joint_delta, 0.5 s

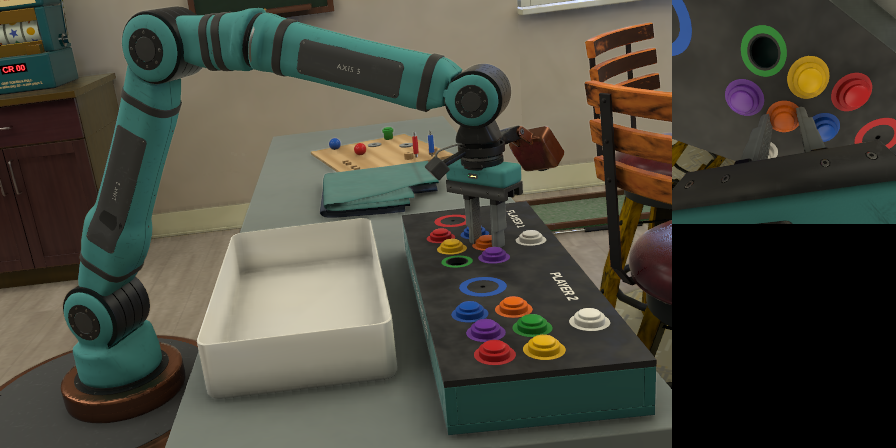R joints 33 23 83 0 73 -65, 750 -442 826, 0 0 -100, -53 85 0, 34. Base. Camera 393 -1473 1238, 11 94 -32, 98 -16 -12

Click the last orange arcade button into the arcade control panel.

R500498497499506500511 B500500500
